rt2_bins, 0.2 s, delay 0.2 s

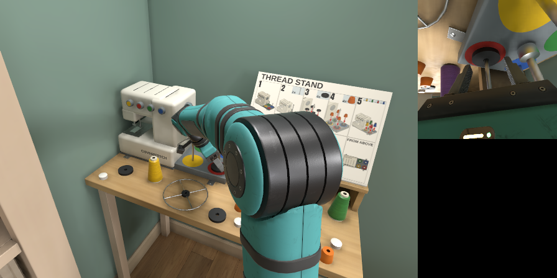R 423 -620 57, -40 -35 -85, 67 -75 0, 65. Base. Camera 164 133 632, 32 -80 -51, -92 -39 4

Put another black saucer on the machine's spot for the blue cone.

0 128 128 145 128 128 128 104 128 128 128
